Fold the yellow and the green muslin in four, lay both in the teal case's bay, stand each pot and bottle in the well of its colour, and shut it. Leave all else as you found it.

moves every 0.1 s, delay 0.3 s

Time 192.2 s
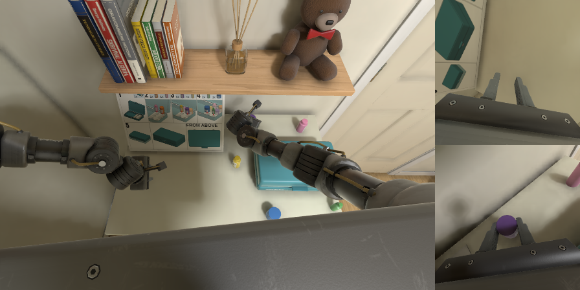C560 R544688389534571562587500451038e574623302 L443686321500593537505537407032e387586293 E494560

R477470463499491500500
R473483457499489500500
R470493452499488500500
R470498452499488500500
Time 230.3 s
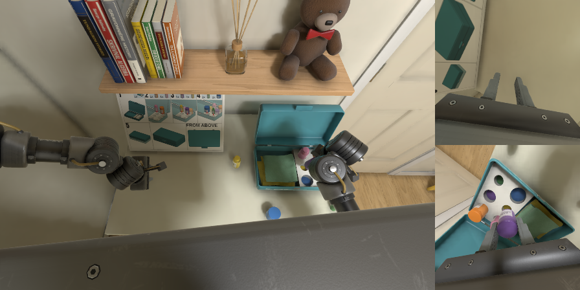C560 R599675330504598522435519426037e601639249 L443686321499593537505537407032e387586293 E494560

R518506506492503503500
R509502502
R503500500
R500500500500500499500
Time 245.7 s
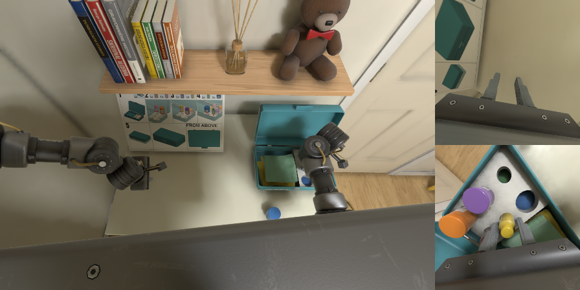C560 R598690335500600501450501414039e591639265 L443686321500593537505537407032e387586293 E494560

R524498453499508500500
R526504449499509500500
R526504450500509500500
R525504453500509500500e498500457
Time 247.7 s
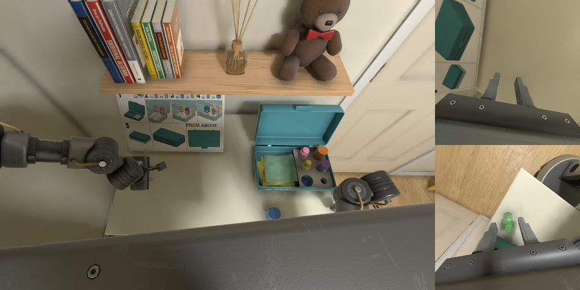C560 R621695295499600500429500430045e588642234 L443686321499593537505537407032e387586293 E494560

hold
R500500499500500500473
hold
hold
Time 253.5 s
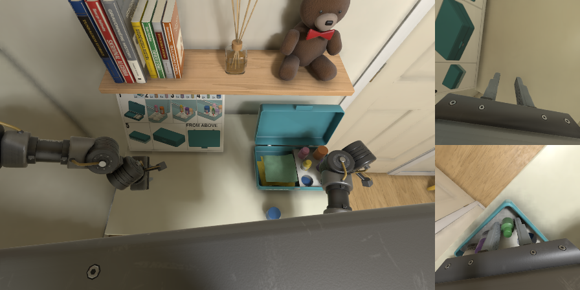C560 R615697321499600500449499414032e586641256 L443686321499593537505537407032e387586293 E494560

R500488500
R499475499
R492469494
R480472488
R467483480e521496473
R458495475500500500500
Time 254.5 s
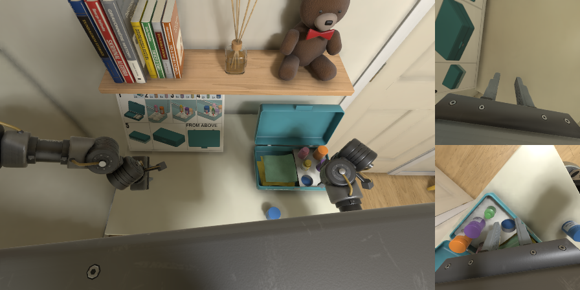C560 R600685312500600500449500414032e600639240 L443686321499593537505537407032e387586293 E494560

R454502473
R454502473
R457502474
R460502477
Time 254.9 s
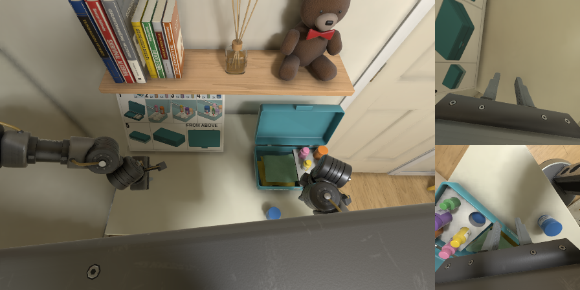C560 R584686301500600500449500414032e602638233 L443686321499593537505537407032e387586293 E494560

R469501483
R479501488
R489501494
hold
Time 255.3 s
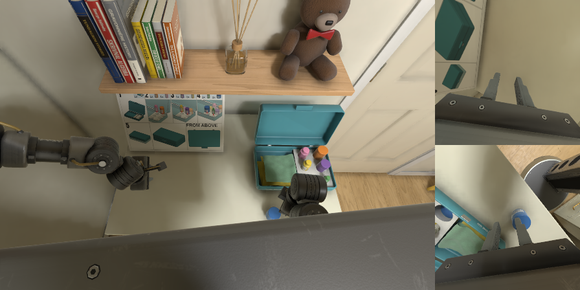C560 R564687289500600500449500414032e607636230 L443686321499593537505537407032e387586293 E494560

hold
hold
R500509501500500500534
R500517502
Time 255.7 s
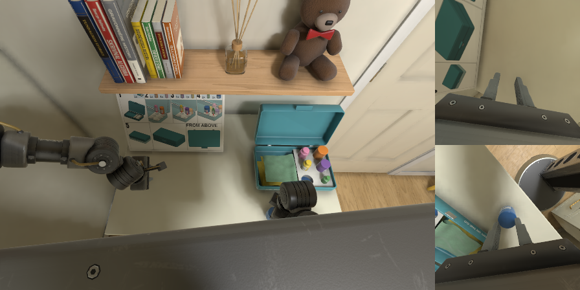C560 R560687286500600500449500414032e607636230 L443686321499593537505537407032e387586293 E494560

R499514501
hold
hold
R501501500
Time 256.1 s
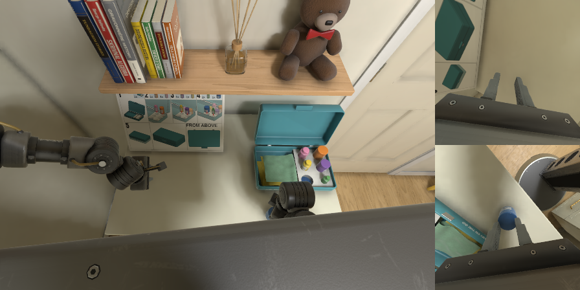C560 R560691287500600500449500414036e603637228 L443686321499593537505537407032e387586293 E494560

R501508500
R500514500
R499510499
R499503500
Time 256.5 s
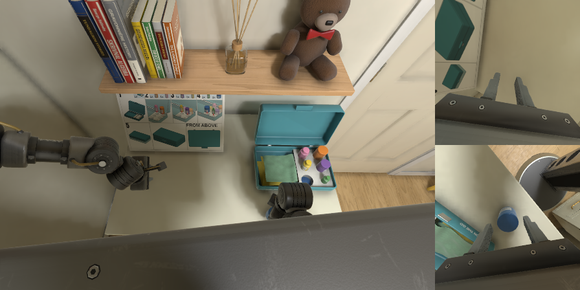C560 R560692287500600500449500414066e601637226 L443686321499593537505537407032e387586293 E494560

hold
hold
R501500500500500500473
hold
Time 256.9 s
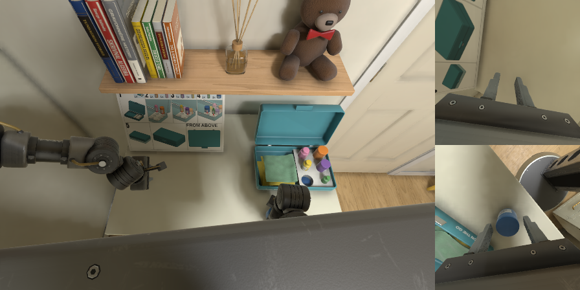C560 R560696287500600500449500414066e598638225 L443686321500593537505537407032e387586293 E494560

hold
hold
hold
hold
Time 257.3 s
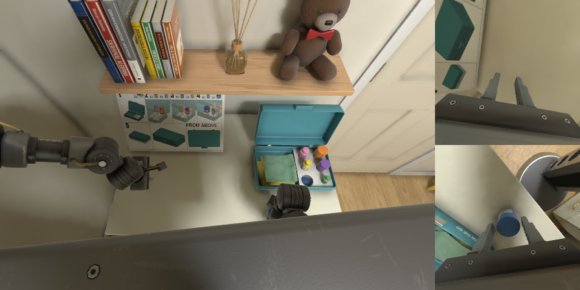C560 R560696287500600500449500414045e598638225 L443686321499593537505537407032e387586293 E494560

hold
R500500500500500500495
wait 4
R501487499
R506475498500502500500
R523472495500507500500e534489504
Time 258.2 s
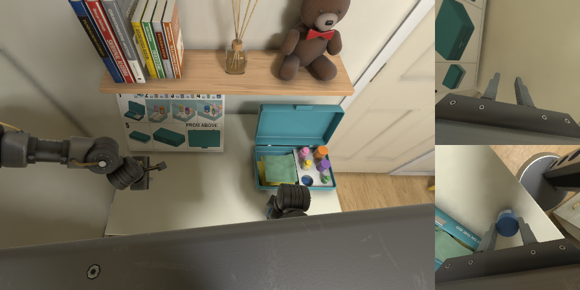C560 R560696287500600500449500414043e598638225 L443686321499593537505537407032e387586293 E494560

R539477492500513501500e526487489
R548483496500517500500
R550488505500518499500
R544494523500516499500
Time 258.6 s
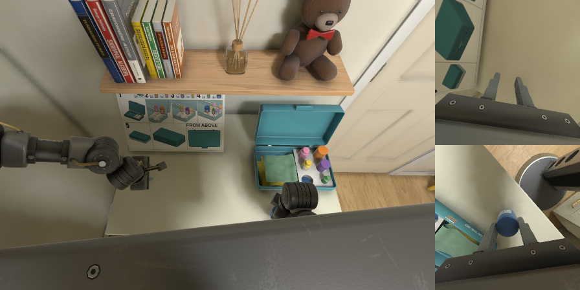C560 R564688286500600500445500416043e607635227 L443686321500593537505537407032e387586293 E494560

R536498539500514499500
R528499549500512499500
R524500552500510500500
R522500550500509500500
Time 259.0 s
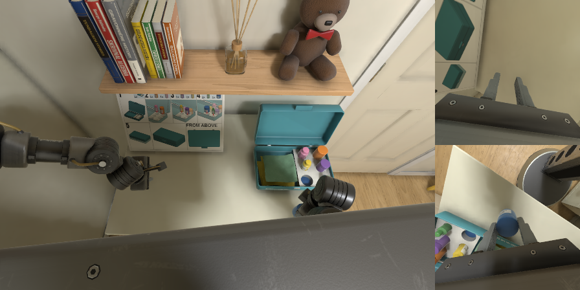C560 R585683292499600501425500433043e610634229 L443686321499593537505537407032e387586294 E494560

R520499546500509500500
R516499535500507499500
R511499524501505499500
R505499512
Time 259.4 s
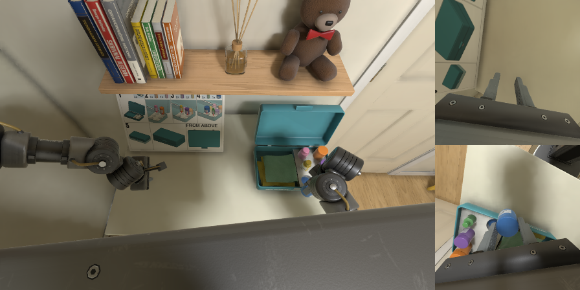C560 R594683312499600500416499445043e605638246 L443686321499593537505537407032e387586293 E494560

R501499504
R500500499500500500500
R500500499
hold
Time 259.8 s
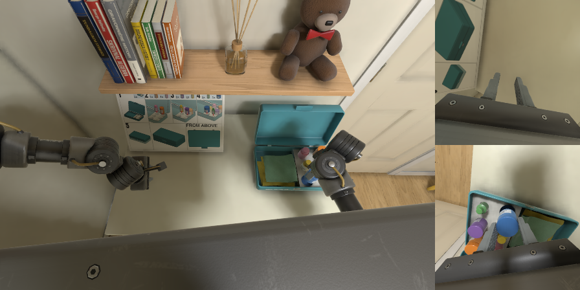C560 R598683321500600500413500451043e603638252 L443686320499593537505537407032e387586293 E494560

R500502499
R500504499
R500506498
R500505499
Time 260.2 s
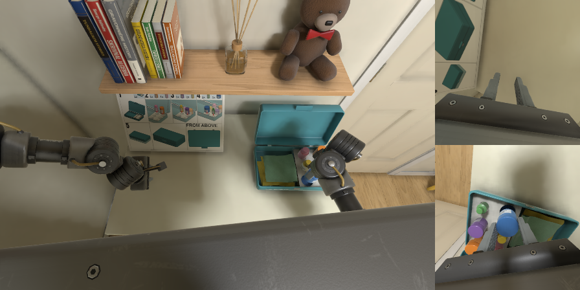C560 R598683321500600500413500451043e603638252 L443686321499593537505537407032e387586293 E494560

R500505499
R500506500
R500506500
R500505500
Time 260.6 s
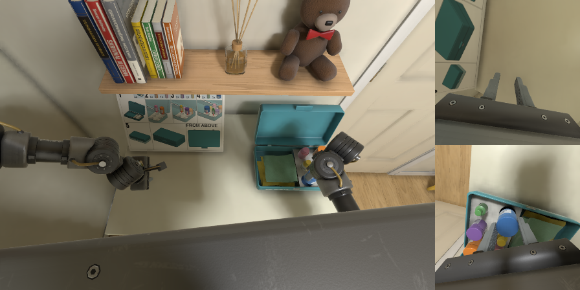C560 R598685321500600500413500451043e600639252 L443686321499593537505537407032e387586293 E494560

R500505500
R500506500
R500504500
R500502500
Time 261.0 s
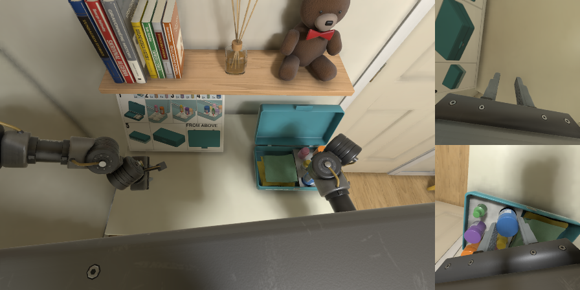C560 R598687320500600500413500451043e598639251 L443686321499593537505537407032e387586293 E494560

R500502500
R500504500
R500505500
R500505500
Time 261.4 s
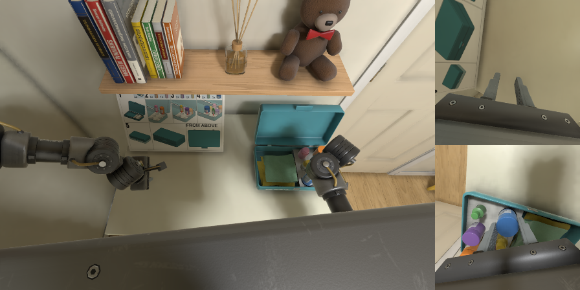C560 R598689321500600500413500451043e596640251 L443686321499593537505537407032e387586293 E494560

R500505500
R500505500
R500505500
R499506500
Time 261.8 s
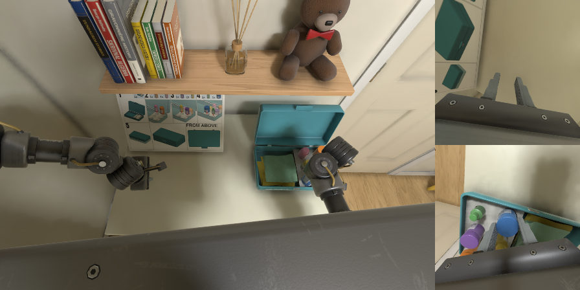C560 R598691321500600500413500451043e594640252 L443686321499593537505537407032e387586293 E494560

R500505500
R500505500
hold
hold
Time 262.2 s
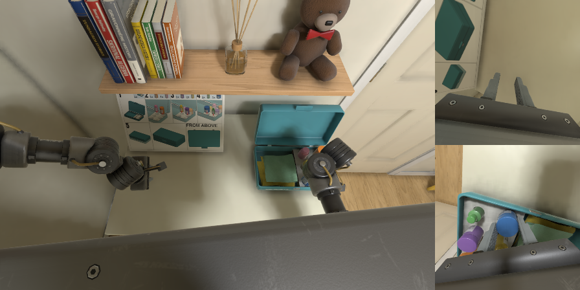C560 R598694321500600500413500451043e591641252 L443686321499593537505537407032e387586293 E494560

R501500500
hold
hold
hold
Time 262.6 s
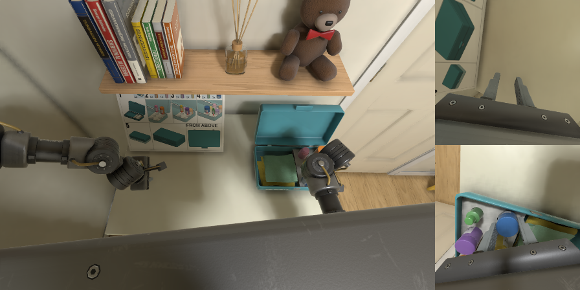C560 R598695321500600500413500451043e589641252 L443686321499593537505537407032e387586293 E494560

hold
hold
R500500500500500500510
hold
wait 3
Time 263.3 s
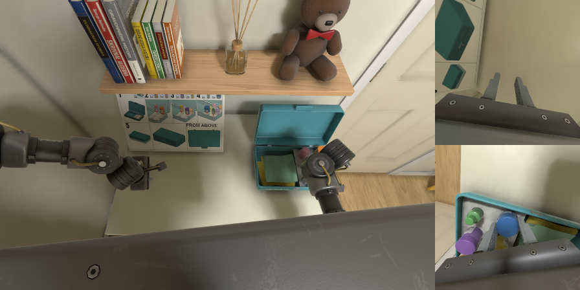C560 R598695321500600500413500451043e589641252 L443686321499593537505537407032e387586293 E494560

hold
R500486500
R500474501500498499500
R502477502502492497500
R502486504503486495500
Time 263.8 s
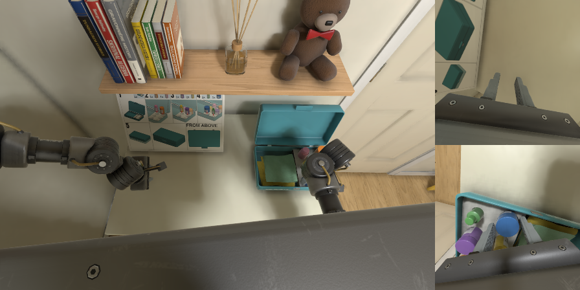C560 R598694321500600500413500451053e589641252 L443686321499593537505537407032e387586293 E494560

R501493506503483494500
R501496508503482493500
R501498508503482493500
R501498508502482493500
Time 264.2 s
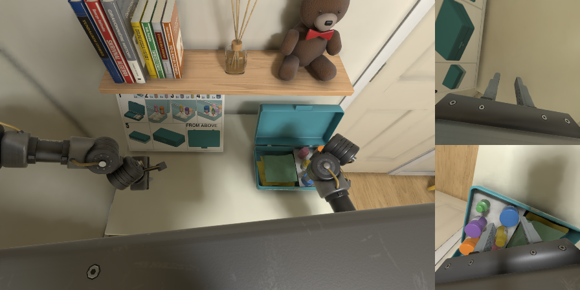C560 R598686322505600504421506439053e599639251 L442686321499593537505537407032e386586293 E494560

R502497508502482493500
R502497508502482492500
R502498508501482491500
R501498508501482491500
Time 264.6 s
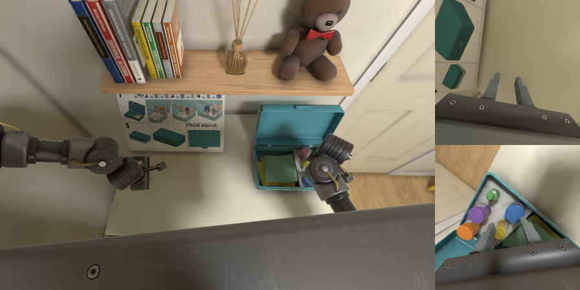C560 R599685326514598511444517419053e602638250 L443686321499593537505537407032e387586293 E494560

R502497508500482492500
R502497507500483491500
R502497507500483491500
R501497507499483491500
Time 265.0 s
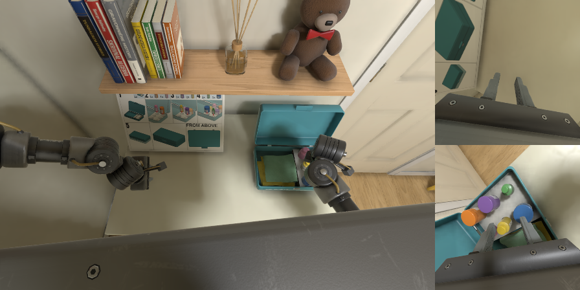C560 R600684329523596517470524408053e607636251 L443686321499593537505537407032e387586293 E494560

R501497508499483490500
R502497508499483490500
R502497508498484490500
R501497507497484490500
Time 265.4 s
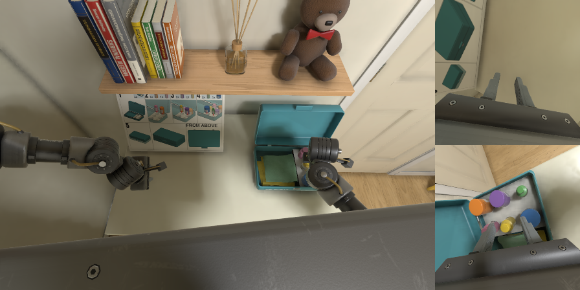C560 R600683333532592523497525403053e615632254 L443686321499593537505537407032e387586293 E494560

R501496508498483490500
R500494509499483491500
R500489512501483494500
R499484515503482498500
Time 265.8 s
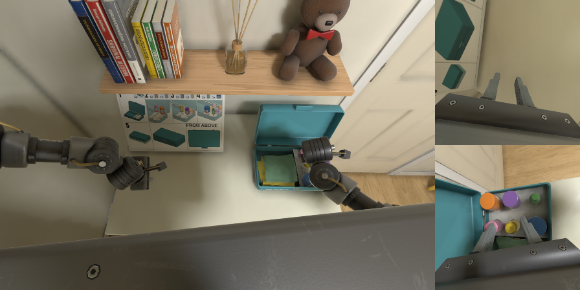C560 R601682335539588528521521405053e621628259 L443686321499593537505537407032e387586293 E494560

R496480517506482502500
R495477518508482504500
R497476518509483503500
R499476517509485502500
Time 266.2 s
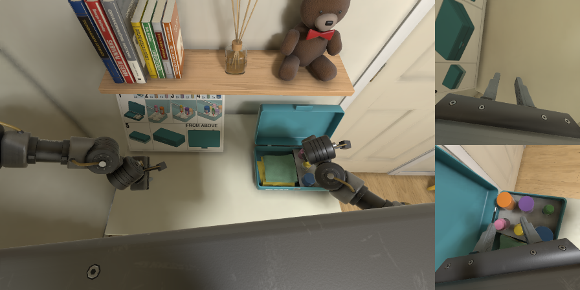C560 R600676341536584540546522414053e625625259 L443686321499593537505537407032e387586293 E494560

R500477516509486501500e422525481
R500480514509487501500e424517498
R500480515510487501500e433509515
R499479515511486500500
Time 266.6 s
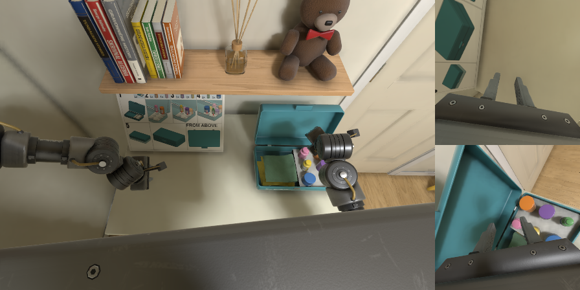C560 R599665350518579559565535433053e594641242 L443686321499593537505537407032e387586293 E494560

R498478515511485499500
R497478514511485498500
R495479514511485495500
R492481512510486491500
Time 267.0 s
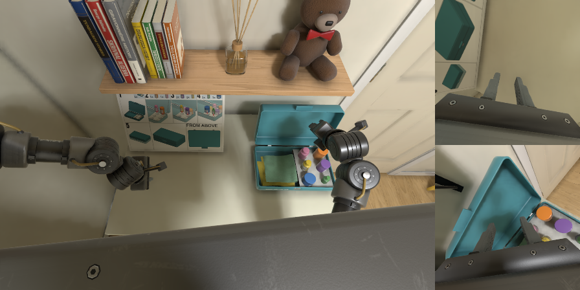C560 R598656356505569573577544453053e575643250 L443686321500593537505537407032e387586293 E494560

R489484510508488487500
R487487508506490485500e487501496
R487489506506491483500e483501495
R487490505505491483500e483501494
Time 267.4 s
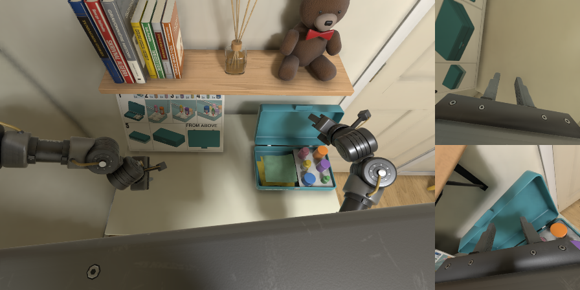C560 R595649360497559581587541473053e578643252 L442686321499593537504537407032e386586293 E494560

R488490505505492483500
R489490505505492484500
R489491505504493485500
R491493504503495488500
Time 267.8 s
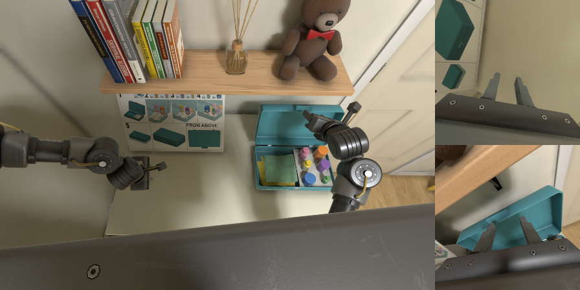C560 R590644363499552586598518490053e571643249 L443686321500593537505537407032e387586293 E494560

R494496503502497492500
hold
hold
hold
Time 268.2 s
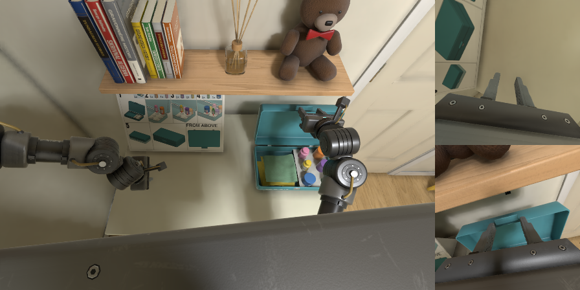C560 R586641365501547588600501499053e567643248 L443686321499593537505537407032e387586293 E494560

hold
R498504508500500500529
R496508516
R497507513
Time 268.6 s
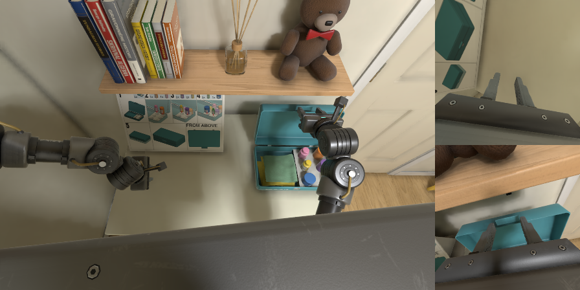C560 R586641365501547588600500499053e566643248 L443686321499593537505537407032e387586293 E494560

R499503505
R500500500
R500500500
R500504507
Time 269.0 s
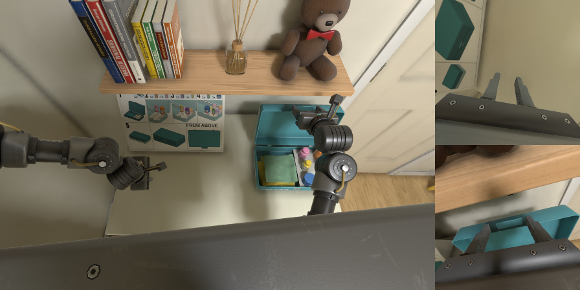C560 R585644369501547588600500499082e565642251 L443686320500593537505537407032e387586293 E494560

R500507513
R501505511
R501502504
hold
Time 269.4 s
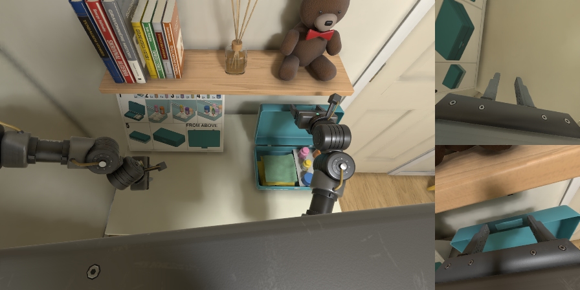C560 R584645372501547588600500499082e564642252 L443686321499593537505537407032e387586293 E494560

hold
hold
hold
R500500501500500500475
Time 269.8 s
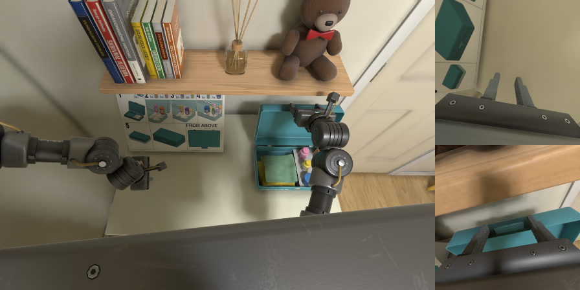C560 R585646373501547588600500499082e564642254 L443686321499593537505537407032e387586293 E494560

hold
R500500500
hold
hold
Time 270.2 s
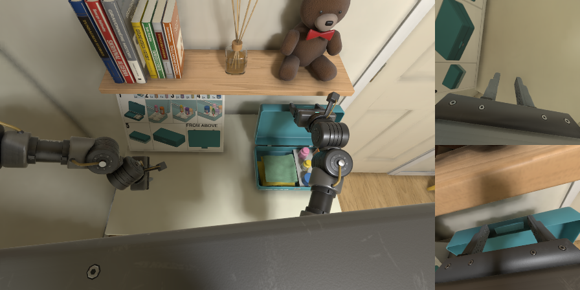C560 R585645373501547588600500499081e565642254 L443686321499593537505537407032e387586293 E494560

hold
hold
R499500500500500500496
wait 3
R500500499
hold
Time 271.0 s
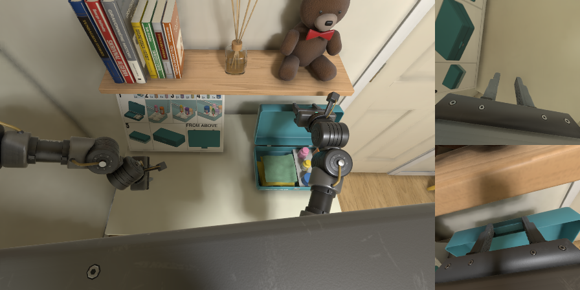C560 R585646373501547588600500499060e564642254 L443686321499593537505537407032e387586293 E494560

hold
R500498487497500500500
R499496472494500500500
R499497457491500500500
R498500448489500501500
R498506444487501501500
R499512445487501500500
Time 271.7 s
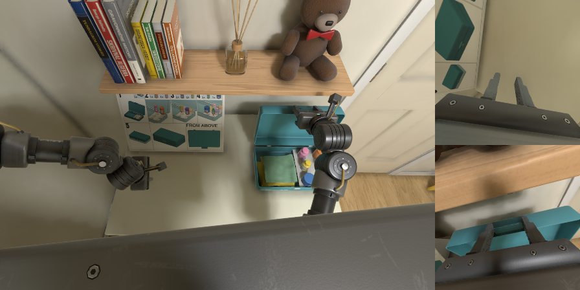C560 R584644366500551586600500500060e566643248 L443686320499593537505537407032e387586293 E494560

R499519446486501500500e560494472
R499526446486500500500e566489473
R500533449486500500500e544489471
R499539453486499499500e513492468
